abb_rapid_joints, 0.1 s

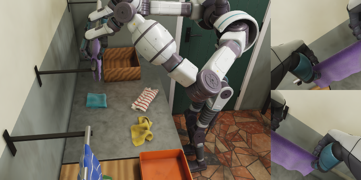R joints 100 4 -66 81 42 -98 64, 764 188 1397, 18 0 -98, 98 0 18, 17, tips 21 40 154, 30 77 156, 6 78 155. L joints 83 53 -41 96 58 -87 29, 766 379 1391, 16 -1 -99, -99 -1 -16, 20, tips 21 -37 154, 30 -77 156, 6 -79 155. Torso joints 566. Base. Camera 666 1351 1913, -7 -79 -60, -100 10 -1
T_ROB_R: MoveAbsJ [99.9,4.5,-65.8,81.2,42.5,-97.7,63.6], vmax, fine, tool0;
T_ROB_R: g_MoveTo 16.8;
T_ROB_R: Set_thumb [20.9,40.1,153.6];
T_ROB_R: Set_index [29.5,77.0,155.5];
T_ROB_R: Set_middle [6.2,77.6,155.1];
T_ROB_L: MoveAbsJ [82.8,53.3,-41.4,95.6,57.9,-87.2,28.8], vmax, fine, tool0;
T_ROB_L: g_MoveTo 20.4;
T_ROB_L: Set_thumb [21.1,-37.5,153.8];
T_ROB_L: Set_index [29.7,-77.3,156.2];
T_ROB_L: Set_middle [5.5,-79.2,155.4];
Set_torso [566.1];
Set_base [0.0,0.0,0.0];

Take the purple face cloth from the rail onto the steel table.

T_ROB_R: MoveAbsJ [100.0,4.5,-65.7,81.3,42.6,-98.0,63.5], vmax, fine, tool0;
T_ROB_R: g_MoveTo 0.4;
T_ROB_R: Set_thumb [23.4,59.5,147.8];
T_ROB_R: Set_index [29.2,61.7,150.6];
T_ROB_R: Set_middle [6.0,70.5,152.5];
T_ROB_L: MoveAbsJ [83.3,53.2,-41.3,95.5,58.0,-87.8,28.7], vmax, fine, tool0;
T_ROB_L: g_MoveTo 3.7;
T_ROB_L: Set_thumb [23.3,-58.3,147.9];
T_ROB_L: Set_index [29.1,-59.9,150.7];
T_ROB_L: Set_middle [5.9,-71.2,152.4];
Set_base [0.1,0.0,0.0];
